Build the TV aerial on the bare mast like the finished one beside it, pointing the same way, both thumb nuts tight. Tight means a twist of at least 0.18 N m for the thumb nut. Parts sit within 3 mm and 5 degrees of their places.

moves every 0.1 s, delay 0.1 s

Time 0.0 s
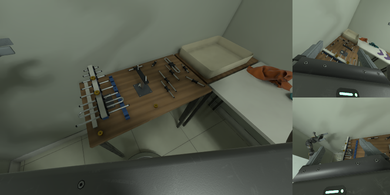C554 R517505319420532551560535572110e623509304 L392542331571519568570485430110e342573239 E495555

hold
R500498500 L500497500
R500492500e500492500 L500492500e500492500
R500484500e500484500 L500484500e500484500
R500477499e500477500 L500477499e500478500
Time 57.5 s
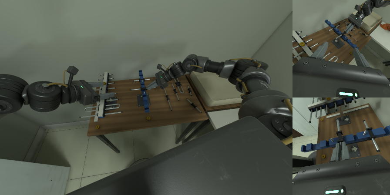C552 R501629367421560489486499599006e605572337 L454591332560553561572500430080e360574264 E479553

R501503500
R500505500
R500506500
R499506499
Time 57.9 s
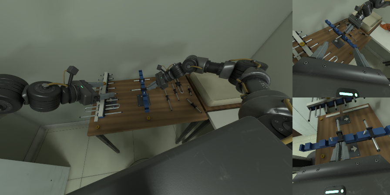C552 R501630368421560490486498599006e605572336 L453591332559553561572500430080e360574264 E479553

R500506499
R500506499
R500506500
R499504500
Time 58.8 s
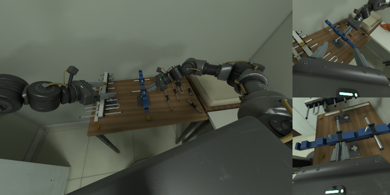C552 R501634367421560490486498599006e605574336 L453591332559553561572500430080e360574264 E479553

hold
R500501500500500500500
hold
hold
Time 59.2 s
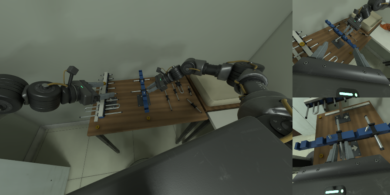C552 R501634367421560490486498599022e604574336 L454591332560553561572500430080e360574264 E479553

hold
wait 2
R504486500500504500500
R510474500500509501506
R517471498500515501500
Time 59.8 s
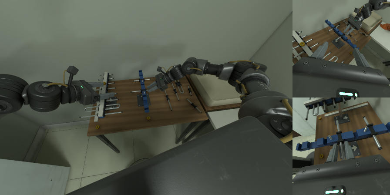C553 R502630367421560493490498599022e606573336 L454591332560553561572500430080e360574264 E479553

R522480496500518502500
R524489495500520502500
R525497495500520502500
R523503494500520502500
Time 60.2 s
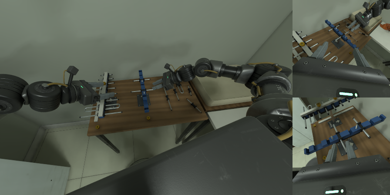C552 R511623366420559514516498599028e618570328 L453591332560553561571500430080e360574264 E479553

R521507494500520503500
R519510494500521502500
R517512495500521502500
R515513495501520501500
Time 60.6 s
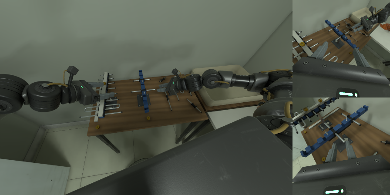C552 R519626364426556536543499590028e628571318 L453591332560553561571500430080e360574264 E479553

R514515496501520501500
R512516496500520501500
R511518496500521501500
R512519497500521500500e494522497
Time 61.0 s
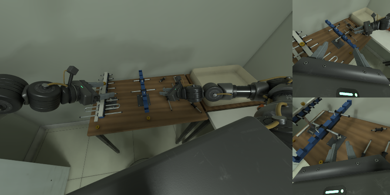C552 R525632362438555556567500574028e630575313 L453591332560553561572500430080e360574264 E479553

R512520498500520500500
R514521499499520500500
R516522499499521499500
R520524499499521499500
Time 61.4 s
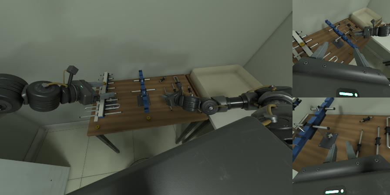C552 R530640361457556571585500552028e627585312 L454591332560553561572500430080e360574264 E479553

R524526500499520499500
R526527503500520500500
R524528506500519500500
R517527508500515500500
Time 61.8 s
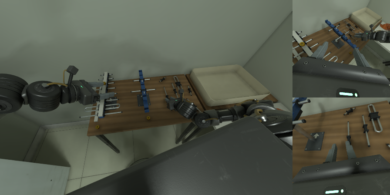C552 R540651361478558579596501527028e622600306 L453591332560553561571500430080e360574264 E479553

R510522510501511499500
R504513508
hold
R500500501500501500500
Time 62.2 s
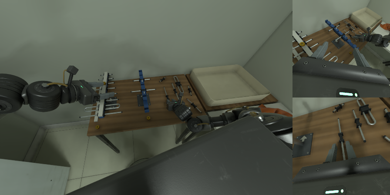C552 R544659364488557581599500514028e616609302 L454591332559553561572500430080e360574264 E479553

hold
hold
R499506504
R499513508
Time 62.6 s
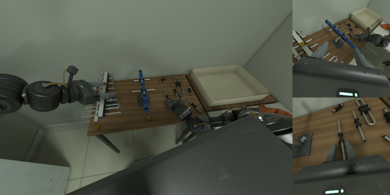C552 R543659364489558581599500514028e615610302 L454591332559553561572500430080e360574264 E479553

R499517510e497498505
R499516509e497499505
R499512507e497500504
R499507504e498500502
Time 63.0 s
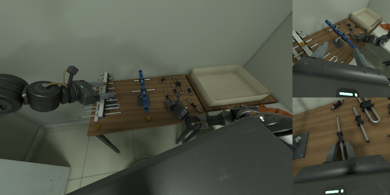C552 R543666368489557581599500513028e614610304 L453591332559553561572500430080e360574264 E479553

R500503502
hold
hold
R500500500500500500472
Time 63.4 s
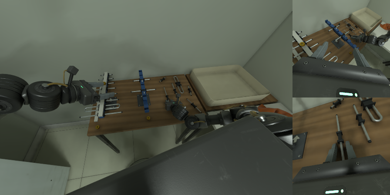C552 R543667369489558581599500514028e614610304 L454591332559553561572500430080e360574264 E479553

hold
hold
hold
hold
hold
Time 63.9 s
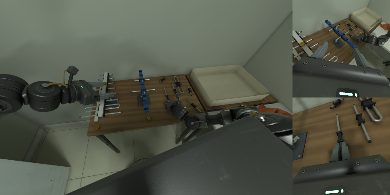C552 R543667369489558581599500514006e614610304 L454591332560553561572500430080e360574264 E479553

hold
hold
R499485499500496500500
R498470498501492500500
R496455497501487501500
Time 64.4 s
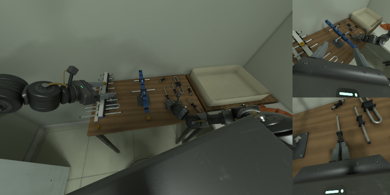C552 R543663369486557581599500517006e615609305 L454591332560553561572500430080e360574264 E479553

R494449495501484501500
R492448492501481501500
R489452488501480501500
R487458486501479501500
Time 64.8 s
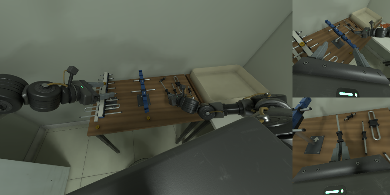C552 R540644366468556577592500538006e626592307 L453591332560553561572500430080e360574264 E479553

R485463484501479501500
R483469482501479501500
R482474480500480501500
R481479480500480500500
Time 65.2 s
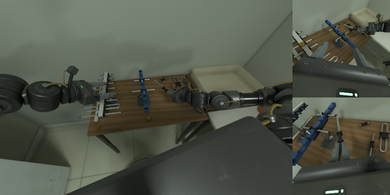C552 R534630360447554566578500563006e634576307 L454591332560553561572500430080e360574264 E479553

R481482480500480500500
R481486481500480500500
R481488482500480501500
R482491483500480500500
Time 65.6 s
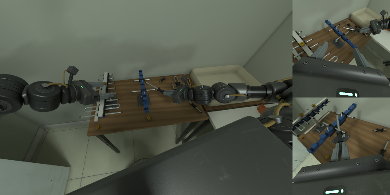C552 R526623352431554549558499582006e636569308 L454591332560553561572500430080e360574264 E479553

R483493483500480500500
R483495484500480500500
R483497484499480499500
R484499485499480499500
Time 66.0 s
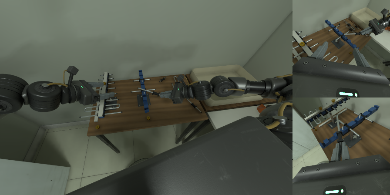C552 R519620345421554528533499595006e634568310 L453591332559553561572500430080e360574264 E479553

R485500484500480499500e488501515
R485502483500480498500
R484503481500480498500
R483507480500482498500
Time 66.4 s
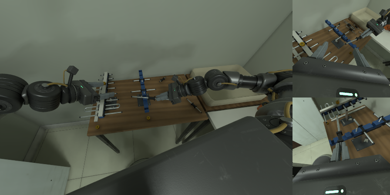C552 R513620338417556504505500600006e630569316 L453591332559553561572500430080e360574264 E479553

R484511481500485498500
R487517484500490499500
R491519489
R496513494
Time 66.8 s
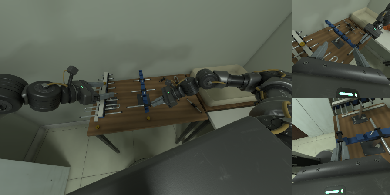C552 R507626331419557489486500599006e623573322 L454591332559553561572500430080e360574264 E479553

R499505498
hold
hold
hold
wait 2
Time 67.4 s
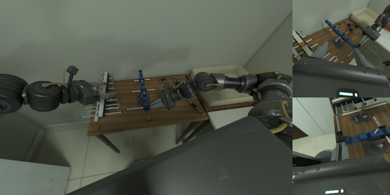C552 R506628331419557489487500599006e622576322 L454591332560553561572500430080e360574264 E479553

R500499501
hold
hold
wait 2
R501500499501500500500
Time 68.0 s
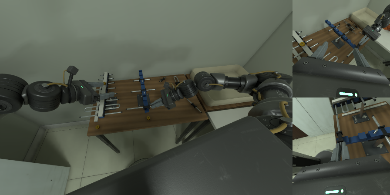C552 R506628331419557489487500599006e622576322 L454591332560553561572500430080e360574264 E479553

R501500499502500500500
R501501500
R500502500501500500500
R500503500
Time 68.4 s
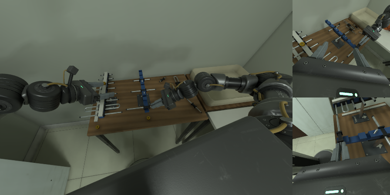C552 R506628331419558490486498599006e622576322 L453591332560553561572500430080e360574264 E479553

R500505500
R500505500
R500505500
R500505500
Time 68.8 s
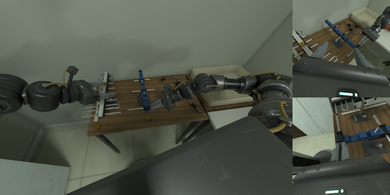C552 R506630331419558490487497599006e622577322 L454591332559553561572500430080e360574264 E479553

R500505500
R500505500
R501505500
R501505500
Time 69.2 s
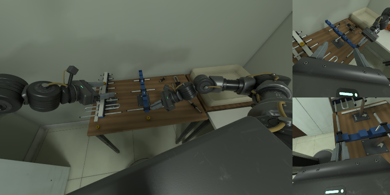C552 R506632331419558490486497599006e622578322 L454591332560553561572500430080e360574264 E479553

R500504500
hold
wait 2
R500500500500500500516
hold
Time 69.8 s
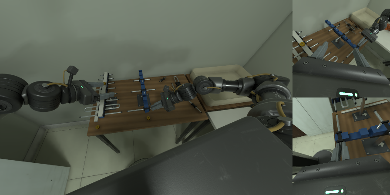C552 R506633331419558490486497599006e622578321 L454591332560553561572500430080e360574264 E479553

hold
hold
hold
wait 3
R504488503500505500500
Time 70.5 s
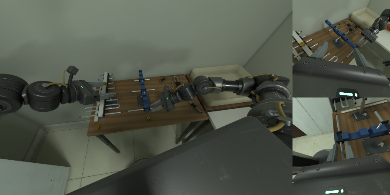C552 R506633331419558490486497599022e622578321 L454591332560553561572500430080e360574264 E479553

R509477508500509500522
R516475518500514501500
R522482527500518502500
R526492533500520502500
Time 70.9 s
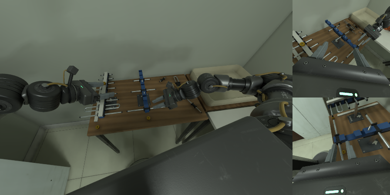C552 R510627335418557500498497600036e626574319 L454591332560553561571500430080e360574264 E479553

R526499537500520502500
R525504537500520502500
R524506537501520502500
R525507535501521501500
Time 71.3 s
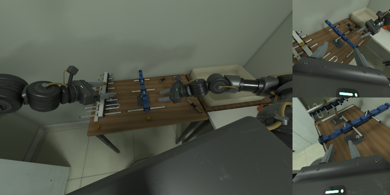C552 R520625349420555522525498597044e633570312 L453591332560553561572500430080e360574264 E479553

R525508534500521501500
R527509533500521501500
R529510534501521501500
R531512533501521501500
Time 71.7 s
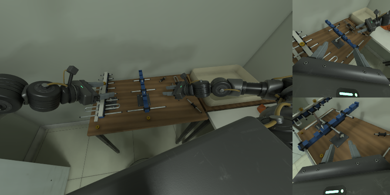C552 R531628363428554545552498585044e635569308 L453591332560553561572500430080e360574264 E479553

R533514532500520501500
R536515532500520500500e500500500
R538516532500521500500e499503500
R539518531500521500500e498507500
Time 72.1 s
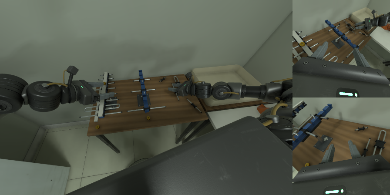C552 R544634376444553563574499567044e636570307 L453591332560553561572500430080e360574264 E479553

R540523530499521500500e496511501
R540525531499521500500
R539528531499521499500
R534531530499519499500
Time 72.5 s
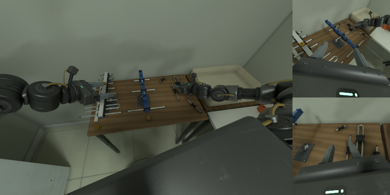C552 R560643389464554576590500543044e634574308 L454591332559553561572500430080e360574264 E479553

R528532528500518500500
R518529523500514500500
R509524517500510500500
R503513509500505500500
